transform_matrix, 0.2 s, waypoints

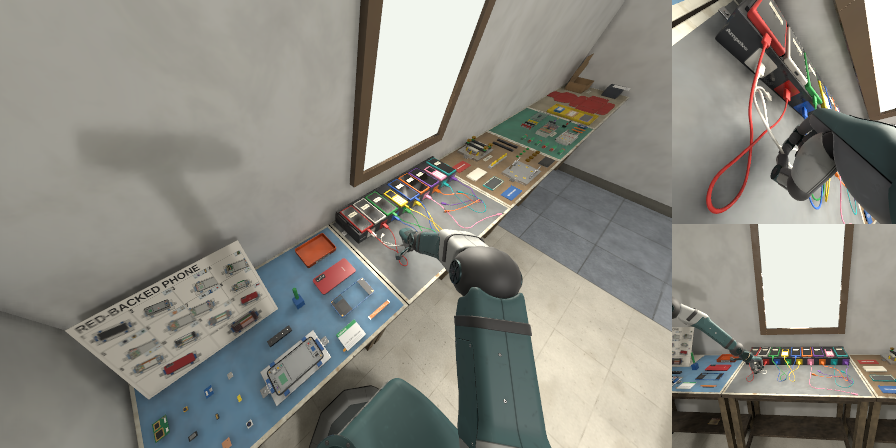R 563 478 26, 25 -11 -96, 46 89 2, 0, tips 18 39 105, 20 49 106, 6 44 64. Base. Head 52 50. Camera -13 234 825, 40 51 -77, 79 -62 0
matrix: -0.854 0.457 0.249 0.563 0.445 0.889 -0.106 0.478 -0.270 0.020 -0.963 0.026; gripper: 0.000; thumb: 0.018 0.039 0.105; index: 0.020 0.049 0.106; middle: 0.006 0.044 0.064
base: 0.000 0.000 0.000
head: 0.908 0.873

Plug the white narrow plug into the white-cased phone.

matrix: -0.840 0.501 0.211 0.571 0.490 0.866 -0.104 0.480 -0.235 0.016 -0.972 0.053; thumb: 0.019 0.046 0.101; index: 0.022 0.040 0.101; middle: 0.006 0.045 0.063
